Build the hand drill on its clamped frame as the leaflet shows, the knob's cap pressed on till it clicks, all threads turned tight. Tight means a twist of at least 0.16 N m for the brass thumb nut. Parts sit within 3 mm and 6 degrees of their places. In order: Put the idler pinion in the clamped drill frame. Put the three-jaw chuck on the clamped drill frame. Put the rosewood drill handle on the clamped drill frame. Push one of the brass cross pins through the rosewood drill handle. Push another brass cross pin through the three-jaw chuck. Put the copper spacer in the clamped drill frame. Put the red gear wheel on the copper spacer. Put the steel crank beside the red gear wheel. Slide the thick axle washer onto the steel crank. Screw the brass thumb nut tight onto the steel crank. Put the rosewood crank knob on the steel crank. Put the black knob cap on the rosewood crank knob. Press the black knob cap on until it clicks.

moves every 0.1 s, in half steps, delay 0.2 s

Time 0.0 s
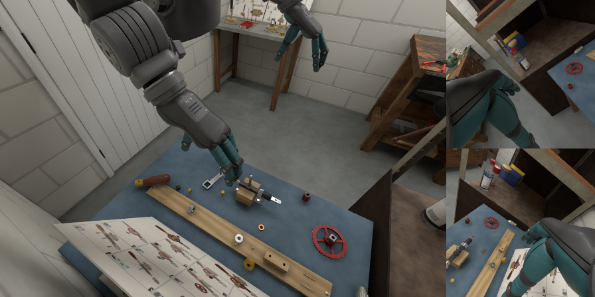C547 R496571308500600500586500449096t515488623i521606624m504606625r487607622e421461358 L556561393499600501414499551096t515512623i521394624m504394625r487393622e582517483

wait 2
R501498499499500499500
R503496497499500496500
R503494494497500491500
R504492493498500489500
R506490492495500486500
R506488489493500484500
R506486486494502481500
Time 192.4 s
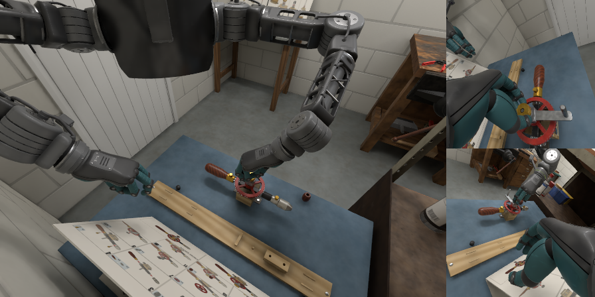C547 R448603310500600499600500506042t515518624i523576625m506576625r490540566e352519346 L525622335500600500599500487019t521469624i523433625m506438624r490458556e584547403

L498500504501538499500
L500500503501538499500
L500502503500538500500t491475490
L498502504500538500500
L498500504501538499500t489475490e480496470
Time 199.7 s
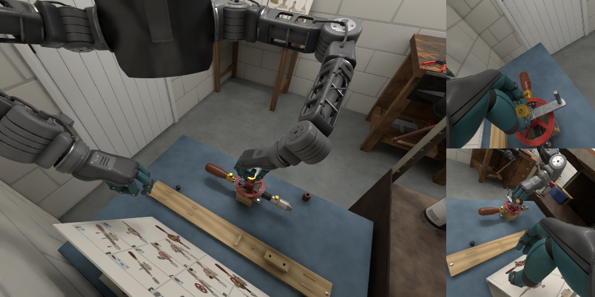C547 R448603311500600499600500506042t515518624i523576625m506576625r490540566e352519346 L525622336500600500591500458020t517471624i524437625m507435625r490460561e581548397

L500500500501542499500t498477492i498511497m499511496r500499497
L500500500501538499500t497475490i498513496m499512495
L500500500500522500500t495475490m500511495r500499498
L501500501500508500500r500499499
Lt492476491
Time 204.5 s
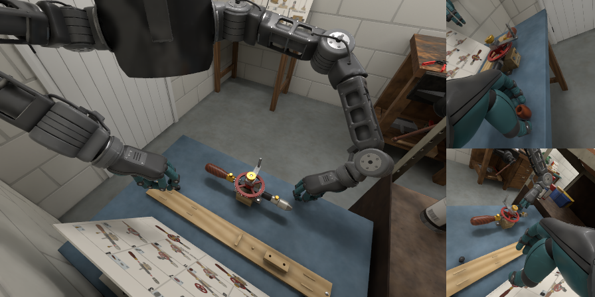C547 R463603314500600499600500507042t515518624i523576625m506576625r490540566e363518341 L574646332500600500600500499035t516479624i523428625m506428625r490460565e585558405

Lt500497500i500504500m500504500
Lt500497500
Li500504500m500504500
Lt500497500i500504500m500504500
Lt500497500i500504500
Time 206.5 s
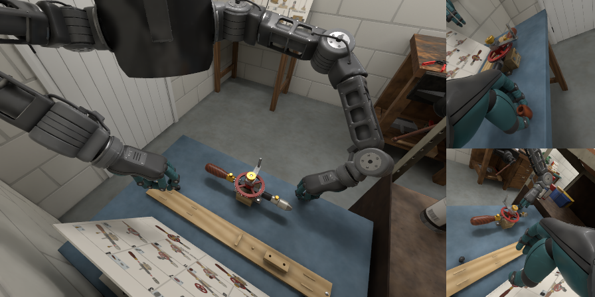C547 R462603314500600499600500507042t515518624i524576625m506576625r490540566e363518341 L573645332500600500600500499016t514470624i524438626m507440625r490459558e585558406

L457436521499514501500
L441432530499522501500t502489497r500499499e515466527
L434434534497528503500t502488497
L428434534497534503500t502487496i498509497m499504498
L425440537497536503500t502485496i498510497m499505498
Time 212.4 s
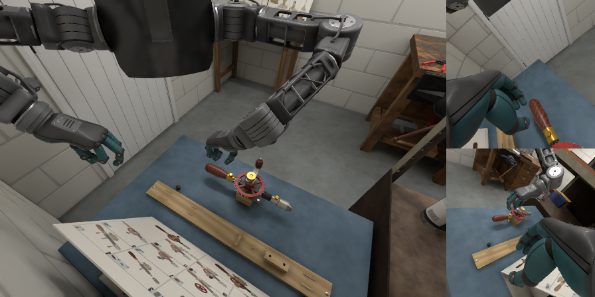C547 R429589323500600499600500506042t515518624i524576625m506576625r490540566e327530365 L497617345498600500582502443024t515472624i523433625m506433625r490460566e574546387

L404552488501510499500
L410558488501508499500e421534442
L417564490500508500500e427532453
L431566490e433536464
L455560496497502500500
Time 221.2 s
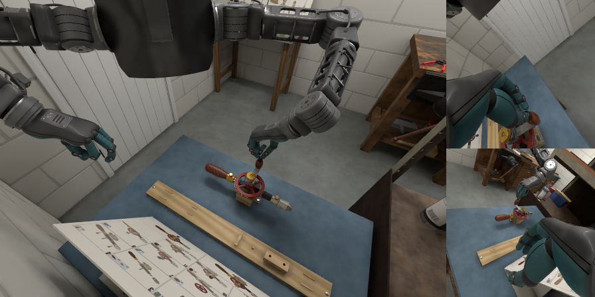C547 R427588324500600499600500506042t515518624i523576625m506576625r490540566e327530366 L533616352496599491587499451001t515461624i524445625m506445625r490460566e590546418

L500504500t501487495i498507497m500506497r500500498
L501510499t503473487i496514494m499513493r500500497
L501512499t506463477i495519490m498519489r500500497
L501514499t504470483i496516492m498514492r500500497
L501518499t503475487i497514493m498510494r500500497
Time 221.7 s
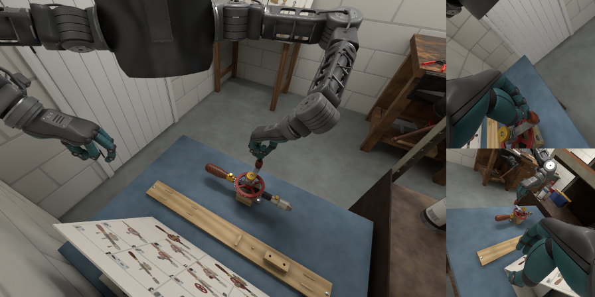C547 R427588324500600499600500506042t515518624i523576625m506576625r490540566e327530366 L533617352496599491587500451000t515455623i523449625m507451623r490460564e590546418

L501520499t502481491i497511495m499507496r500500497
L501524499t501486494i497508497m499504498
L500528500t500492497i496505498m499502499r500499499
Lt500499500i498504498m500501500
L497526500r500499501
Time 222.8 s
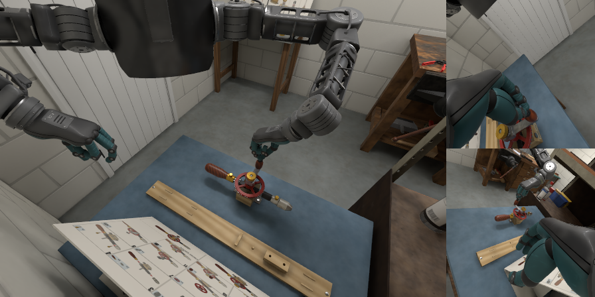C547 R427589324500600499600500506042t515518624i523576625m506576625r490540566e327530366 L534617351496599491587499451000t516453622i524446626m506449624r490459562e590546418

L494490503i499505499
L499492501t499501500i500501500m500498500r500500501
Lt499509501i500494500m500492501r500501503
Lt499514501i501488501m500488501r500501504
Li501489500m500489501
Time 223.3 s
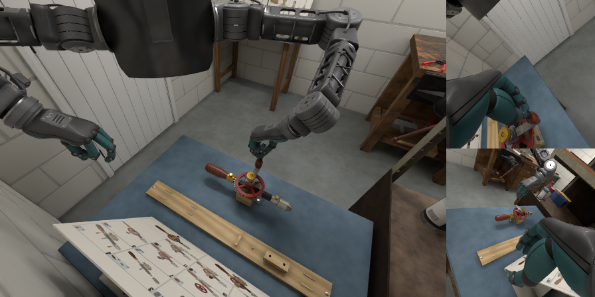C547 R427588324500600499600500506042t515518624i523576625m506576625r490540566e327530366 L533616352496599491587499451000t516456623i524447626m506449624r490459562e590546418

Li500494500
Lt500503500
hold
L500502500
L500510497
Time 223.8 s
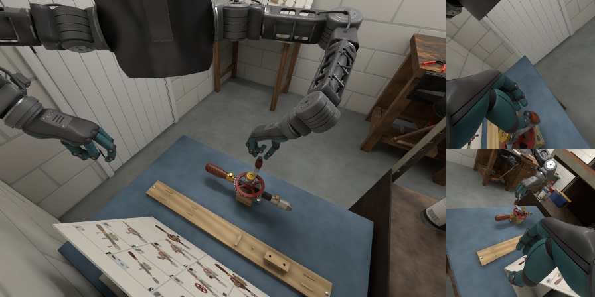C547 R427588324500600499600500506042t515518624i523576625m506576625r490540566e327530366 L533616352496599491587499451018t515470624i524436626m506436625r490460566e591546418

L500518497
L500520497e496498493
L500516497
L500508497
hold
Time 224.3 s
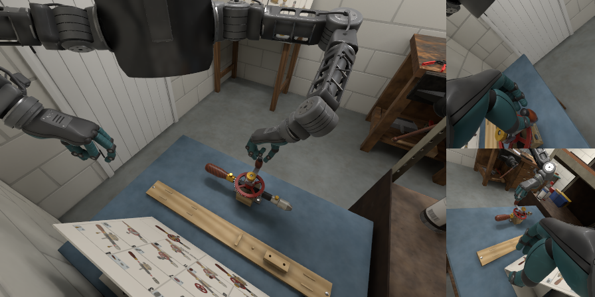C547 R427588324500600499600500506042t515518624i523576625m506576625r490540566e327530366 L533619351496599491587499451018t515470624i524436626m506436625r490460566e590546417

hold
Lt500495500i500506500m500505500
hold
Li500506500m500505500
Lt500496500i500506500m500506500
Lt500501500i499501500m500505500
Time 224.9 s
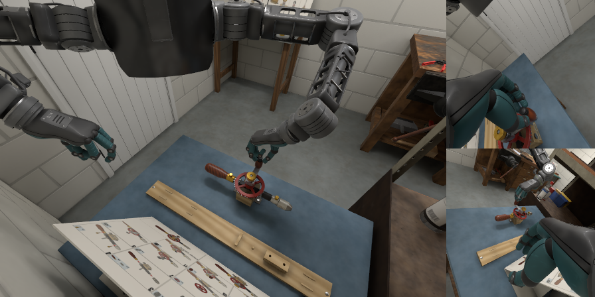C547 R427588324500600499600500506042t515518624i523576625m506576625r490540566e327530366 L533620351496599491587499451012t515467624i524440626m506440626r490460566e590546417

Lm500506500
Lt500496499i499505499m500501499
Lt501490497i499507498m500502498r500500498
Lm500501498r500500497
Lt501491498i499505498
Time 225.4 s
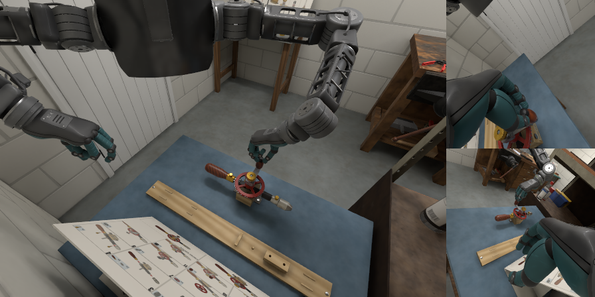C547 R427588324500600499600500506042t515518624i523576625m506576625r490540566e327530366 L533619351496599491587499451008t515467625i524443626m507445626r490460566e590546417

Lr500500497
L500496500r500500497
L500492500m499503499
L500490500r500499497
L500492503
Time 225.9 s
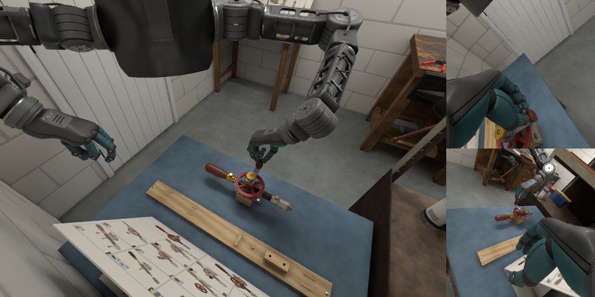C547 R427588324500600499600500506042t515518624i523576625m506576625r490540566e327530366 L533619351496599491587499451007t515466625i524443626m507444625r490460561e590546417

hold
Lt502491497i499506498r500499498
Lt502490497m500504498
hold
L503502500r500499499
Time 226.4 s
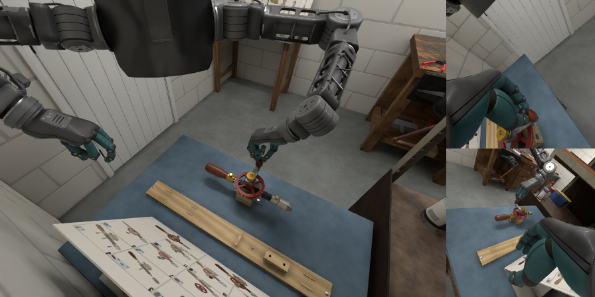C547 R427588324500600499600500506042t515518624i523576625m506576625r490540566e327530366 L533618351496599491587499451006t514465624i524444626m506444626r490458558e590546417

L504506499i498506498
L506508497r500499499
L504508499
L503504497t501495499i499503499m500502499
L501502499t500499500i501500500m500500501
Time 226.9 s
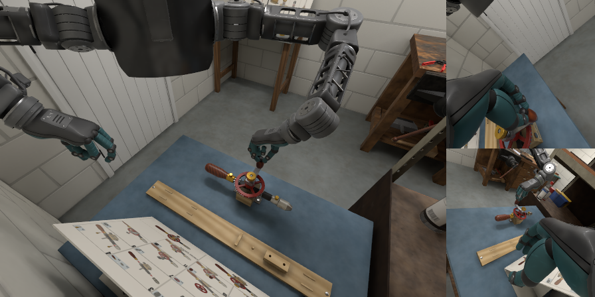C547 R427588324500600499600500506042t515518624i523576625m506576625r490540566e327530366 L534619351496599491587500451006t514465624i524444626m506445625r490457556e590546417

Lt500502500i500498500m500498500r500500501
Lt500504500i500496500m500495500
Lt500508499i500490499m500490499r500501503
Lt501506500i499491499r500501505
Lt501503500i499495500m500495500r500501505
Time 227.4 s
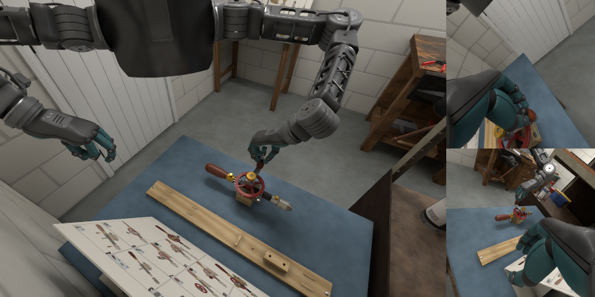C547 R427588324500600499600500506042t515518624i523576625m506576625r490540566e327530366 L534620351496599491587499451015t514470624i524439626m506439625r490457557e590547417

Lt501500500r500501505
Li500501500r500502504
Lt500499500r500501503
hold
Lr500500501
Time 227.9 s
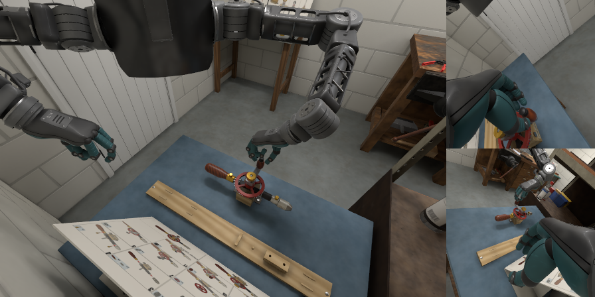C547 R427588324500600499600500506042t515518624i523576625m506576625r490540566e327530366 L534620351496599491587499451023t515472624i524434626m506434625r490460564e590547417

hold
L503490500499498499500
L506474503
L521466508501488499500
L545470513504468499500
L559480513506452500500
L559488513506442500500
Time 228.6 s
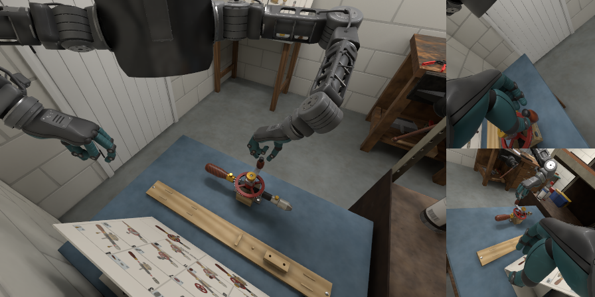C547 R427588324500600499600500506042t515518624i523576625m506576625r490540566e327530366 L537615351497600491590499457022t515472624i524434625m506434625r490460566e592546423

L552494512506440500500
L548496510507438502500
L551498510507438502500
L558498512507440502500
L555504512504450502500
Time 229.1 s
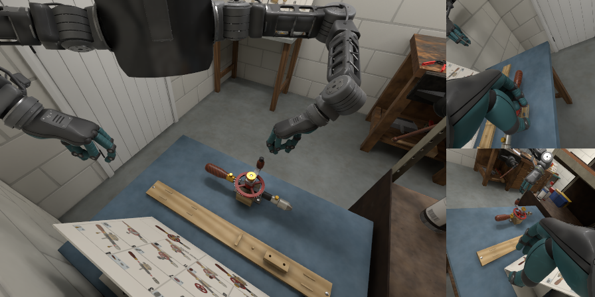C547 R427588324500600499600500506042t515518624i523576625m506576625r490540566e327530366 L550612354500600495600500503022t515472624i524434625m506434625r490460566e594547438

L548512510504466502500
L534512507501482501500
L515506502500494500500
hold
hold
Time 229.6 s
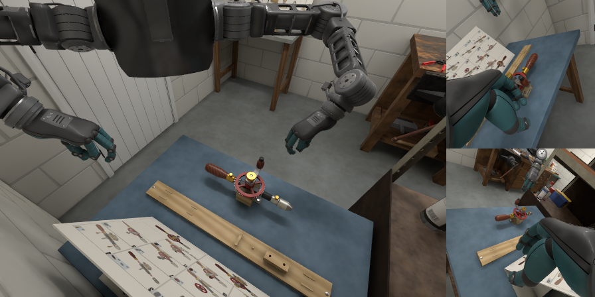C547 R427588324500600499600500506042t515518624i523576625m506576625r490540566e327530366 L562614357500600500592500540022t515472624i524434625m506434625r490460566e593548450

hold
hold
hold
L500500500
hold
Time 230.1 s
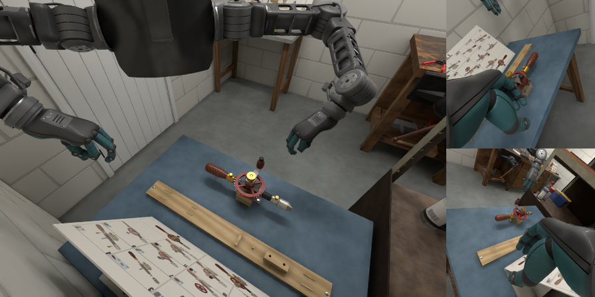C547 R427588324500600499600500506042t515518624i523576625m506576625r490540566e327530366 L563614357500600500592500540022t515472624i524434625m506434625r490460566e593548450

hold
hold
hold
hold
hold
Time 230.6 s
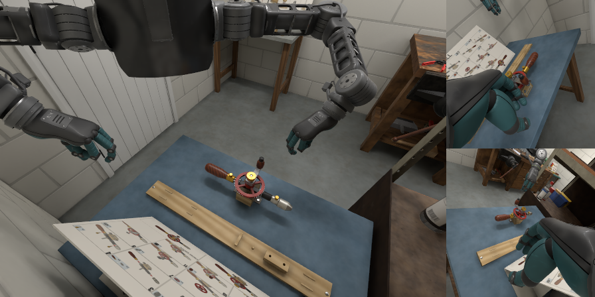C547 R427588324500600499600500506042t515518624i523576625m506576625r490540566e327530366 L563614357500600500592500540022t515472624i524434625m506434625r490460566e593548450

done
